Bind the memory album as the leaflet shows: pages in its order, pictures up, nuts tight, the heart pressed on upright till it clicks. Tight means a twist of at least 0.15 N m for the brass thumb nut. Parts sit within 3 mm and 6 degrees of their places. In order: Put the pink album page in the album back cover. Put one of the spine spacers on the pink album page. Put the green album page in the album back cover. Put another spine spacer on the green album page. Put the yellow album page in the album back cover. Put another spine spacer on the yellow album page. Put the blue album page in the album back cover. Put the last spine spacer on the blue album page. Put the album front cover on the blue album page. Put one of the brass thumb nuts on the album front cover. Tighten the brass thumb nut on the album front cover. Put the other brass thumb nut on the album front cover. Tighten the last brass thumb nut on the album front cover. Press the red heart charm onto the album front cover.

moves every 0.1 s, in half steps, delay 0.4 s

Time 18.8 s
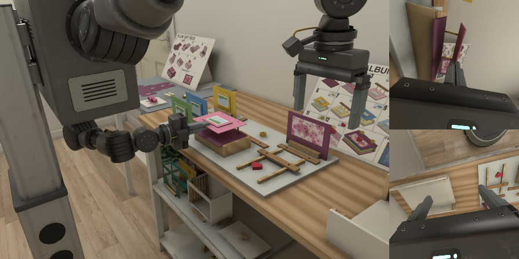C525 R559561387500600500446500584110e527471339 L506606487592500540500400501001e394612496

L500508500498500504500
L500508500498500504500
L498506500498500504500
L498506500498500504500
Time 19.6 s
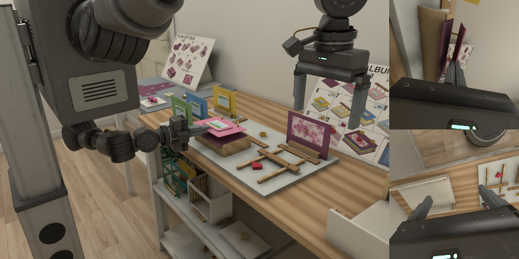C525 R559561387500600500446500584110e527471339 L506609487592506540505400504001e394612495

L500506500498500504500
L500506500498500504500
L502508500
L500510500
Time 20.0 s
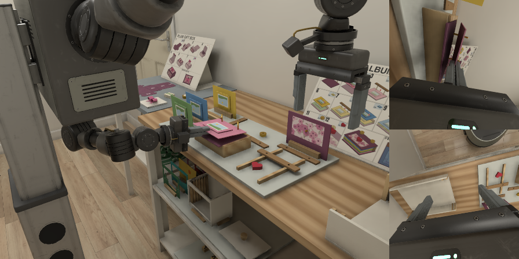C525 R559561387500600500446500584110e527471339 L506610487591511539509401506001e394612494

L500508500
hold
L500500500498500500500
hold
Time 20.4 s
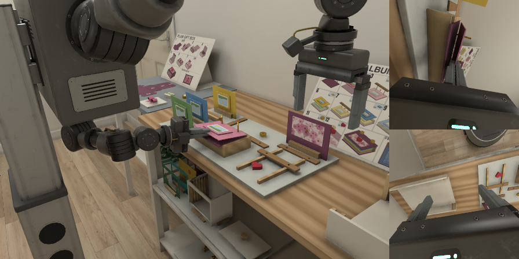C525 R559561387500600500446500584110e527471339 L506612487591513539511401507001e394612494

L500500500500500500500
hold
hold
hold
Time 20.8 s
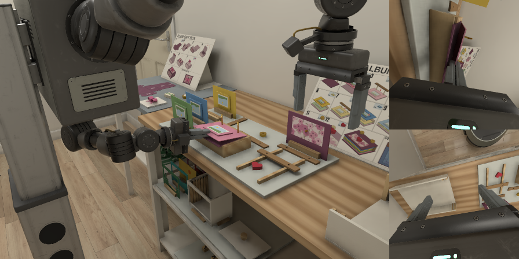C525 R559561387500600500446500584110e527471339 L506613487591513539511401508001e394612494

hold
hold
L500500502500500500510
L500500502500500500507
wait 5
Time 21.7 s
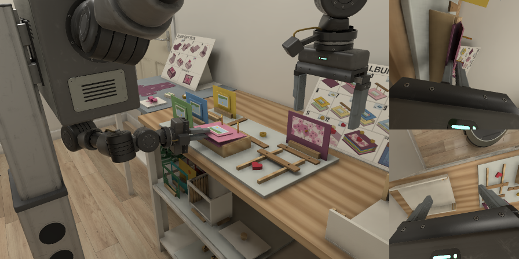C525 R559561387500600500446500584110e527471339 L506612487591513539511401507010e394612494

L492500495
L487500493
L481500488
L477498486
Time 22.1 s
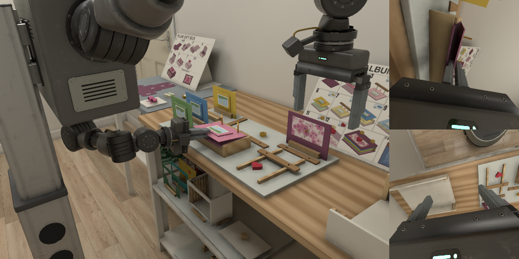C525 R559561387500600500446500584110e527471339 L506613487591513539511401507006e394612494

L475490486
L481478488502502502518
L488468495515520509500
L497466506530542519500
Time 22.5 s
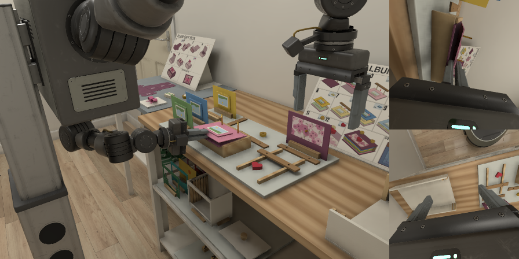C525 R559561387500600500446500584110e527471339 L504613485591513539511401507006e392611493

L500466520542556526500e503498643
L499466530546560528500e520486662
L499466536546562528500e536466684
L499468536544560526500e554434708
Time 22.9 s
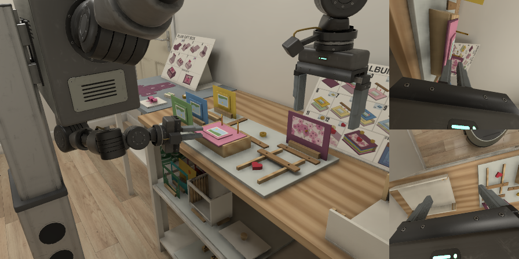C525 R559561387500600500446500584110e527471339 L500609483593514535514401502021e388611494

L497474534540552524500e567404709
L493482534532544521500e573376697
L493486530526536518500
L492490525523530516500
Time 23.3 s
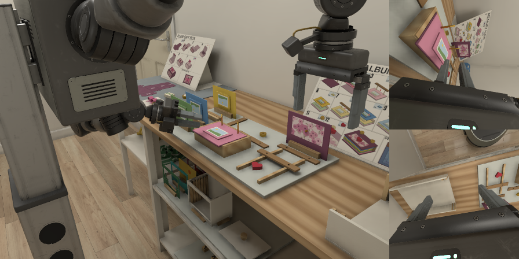C525 R559561388500600500446500584110e527471339 L500601488596528500526411463024e391609527

L492492525521528514500
L492492525521530516500
L489490531526534518500e580322565
L486488539532540521500
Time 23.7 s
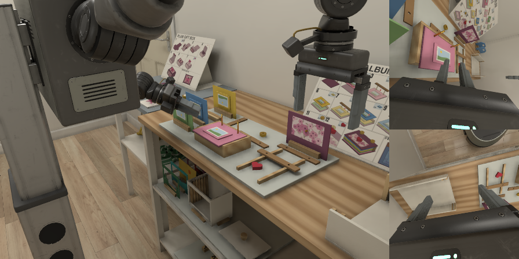C525 R559561388500600500446500584110e527471338 L499597495587544479521428434024e405586566

L482488549538550527500
L479486558543556532500
L476482566549560533500
L474484566549560533500
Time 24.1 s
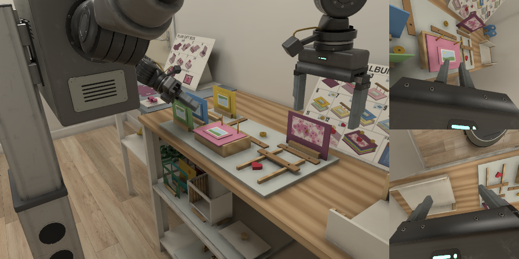C525 R559561387500600500446500584110e527471339 L497594500577557470511442419024e421552585

L472486564549560533500
L472486564547560532500e549402464
L472488562547562532500
L473492560547560532500
